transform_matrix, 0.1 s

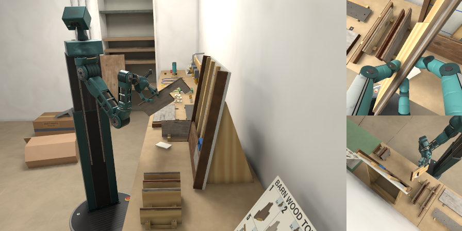R 271 333 1178, 1 67 -74, 86 -38 -33, 29, tips 0 -15 155, 24 14 152, -23 14 152. Base. Camera 1666 -202 1589, -85 40 -34, 43 90 -2
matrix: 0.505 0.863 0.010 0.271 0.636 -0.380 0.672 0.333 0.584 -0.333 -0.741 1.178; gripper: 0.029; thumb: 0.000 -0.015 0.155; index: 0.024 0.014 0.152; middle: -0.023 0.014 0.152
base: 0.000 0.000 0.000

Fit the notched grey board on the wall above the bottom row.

matrix: 0.635 0.770 0.058 0.299 0.567 -0.515 0.643 0.316 0.525 -0.376 -0.764 1.180; gripper: 0.015; thumb: 0.000 0.012 0.139; index: 0.015 0.009 0.149; middle: -0.015 0.009 0.150
